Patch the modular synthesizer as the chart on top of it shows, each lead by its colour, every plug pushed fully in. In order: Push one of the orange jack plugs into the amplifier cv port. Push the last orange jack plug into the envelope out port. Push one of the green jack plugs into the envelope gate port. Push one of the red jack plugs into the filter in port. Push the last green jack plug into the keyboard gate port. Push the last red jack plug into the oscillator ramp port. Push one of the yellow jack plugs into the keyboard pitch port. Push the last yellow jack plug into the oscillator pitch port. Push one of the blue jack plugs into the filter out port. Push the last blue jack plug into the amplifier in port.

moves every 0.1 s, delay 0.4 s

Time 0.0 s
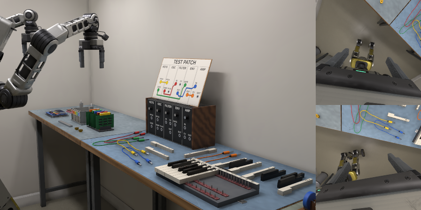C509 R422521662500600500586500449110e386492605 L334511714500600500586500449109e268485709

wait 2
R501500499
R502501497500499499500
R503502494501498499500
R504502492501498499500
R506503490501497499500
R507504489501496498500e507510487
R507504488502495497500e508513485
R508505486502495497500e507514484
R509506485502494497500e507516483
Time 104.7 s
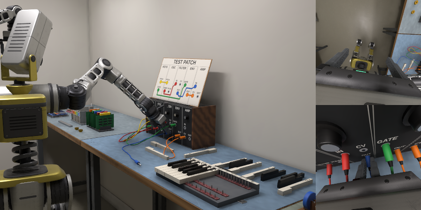C509 R513612713553577536556500417012e429522692 L330511671500600500592500540109e296485615

hold
hold
R499497499
R498493498
R496486497
R493478495500501500500
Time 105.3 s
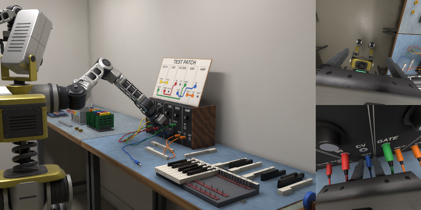C509 R513612713553577536556500417027e429523693 L330511671500600500592500540109e296485615

R489472490500503500500
R486469483500507500500
R484471473500512499500e477471486
R482477464500518499500
R481485456500524499500
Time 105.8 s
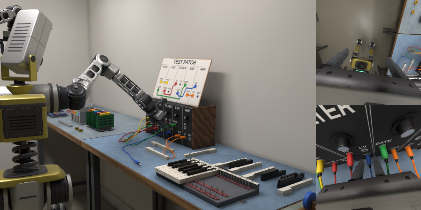C509 R510603710553577535554500416027e424515690 L331511671500600500592500540109e296485615

R480494450500529498500
R480501445500532498500
R480505443500534498500
R480507443500535499500
R480509443499535499500
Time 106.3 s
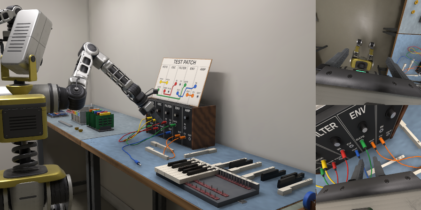C509 R500592690564576513520500402027e411503683 L330511671500600500592500540109e296485615

R479510443499535499500
R478510444499534499500
R477511445499533499500
R476513445500532500500
R477515449500529501500
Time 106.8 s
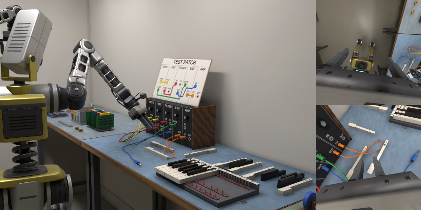C509 R490596659561574471457500410027e410500681 L330511671500600500592500540109e296485615

R481517456501524501500
R485517465502518501500
R489516474503513502500
R493514483503508502500
R498511492502504501500
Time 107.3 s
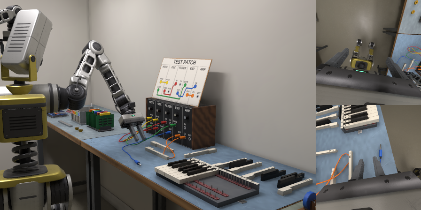C509 R478603631537574443416500446027e423503682 L330511671500600500592500540109e296485615

R500506497
hold
R500500500500500500500
R500500500
hold
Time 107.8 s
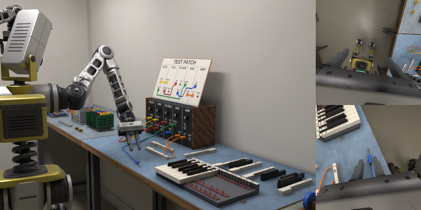C509 R475610622527577442409500458027e432507682 L330511671500600500592500540109e296485615

R501503499
R501507497
R502513494500501500500
R504520492
R504522492
R502520494
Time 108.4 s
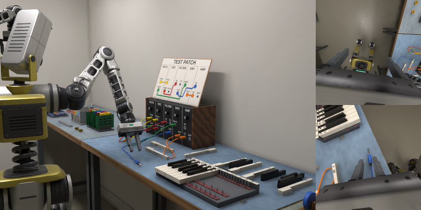C509 R476611622527577442409500458027e433509683 L330511671500600500592500540109e296485615

R501514497
R501509499
R500505500500500501500
hold
hold
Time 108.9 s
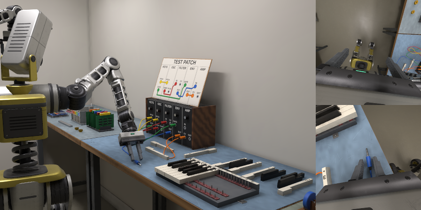C509 R477621618527577441409500459027e439522688 L330511671500600500592500540109e296485615

hold
R500500500500500500473
hold
hold
hold
